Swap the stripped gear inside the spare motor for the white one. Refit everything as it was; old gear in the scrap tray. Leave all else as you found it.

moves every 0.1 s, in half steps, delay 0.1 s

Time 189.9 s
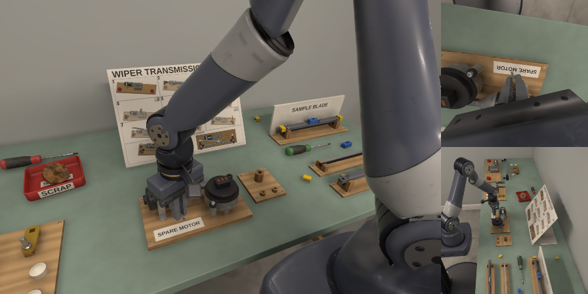C534 R480613343500600500434500425008e529487321

R532430533500402503500
R535440536501400507500
R537454539501404513500
R536466540498410518500
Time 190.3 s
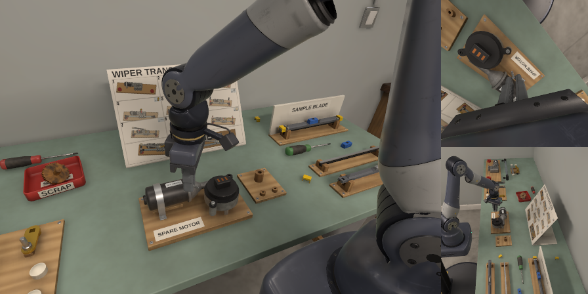C534 R487597350497600500497499400008e543481318

R536480540491418522500
R537490539485424525500
R537498536481430529500
R537502533472436532500
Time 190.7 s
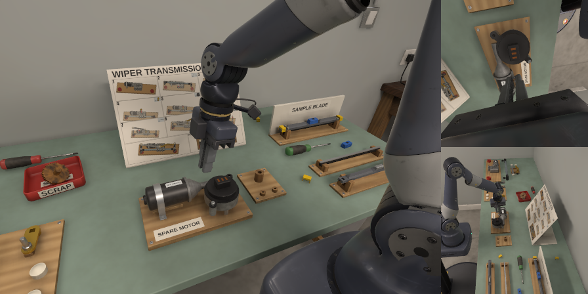C534 R495592359484598487556498417008e551479322

R539506532462444536500
R533510526454460536500
R526510522450474534500
R522510517448484533500
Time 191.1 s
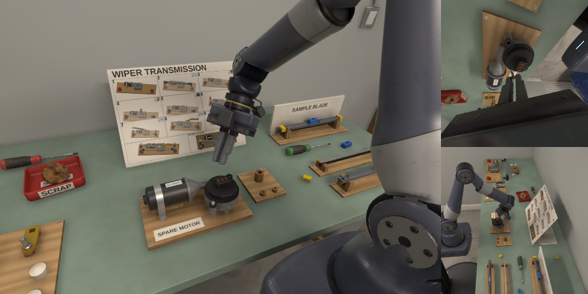C534 R503593366471583452585499447009e550486340

R522510515446490530500
R522510515444494528500
R519510515451496524500
R515512510464496518500
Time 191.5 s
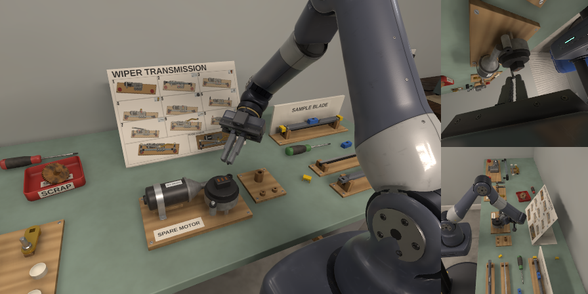C534 R507596370461549422589500455009e550502363

R510516504479496512500
R506520500491498505500
R501520499
hold
